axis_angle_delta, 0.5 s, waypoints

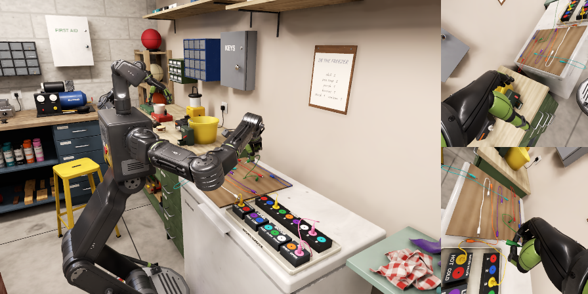R 460 -308 222, 17 -9 -98, 46 89 0, 1, tips 18 35 106, 19 56 108, 6 45 63, -10 43 56, -22 42 51. L 301 399 367, -1 0 -100, -87 49 1, 96, tips 15 12 123, 21 -106 124, 4 -106 125, -13 -107 122, -28 -104 102. Base. Camera -200 -1198 686, 46 82 -34, 87 -49 0

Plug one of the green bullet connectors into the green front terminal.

right position: -1.8 -11.8 -3.1; rotation: -0.43 -0.67 -0.60 12.3; gripper: 0.0; thumb: 0.1 0.8 -0.3; index: 0.1 -0.8 -0.4; middle: 0.0 -0.1 0.0; ring: 0.0 0.0 0.0; little: 0.1 -0.1 0.1
left position: -0.1 0.0 0.0; rotation: 0.89 -0.46 0.02 0.1
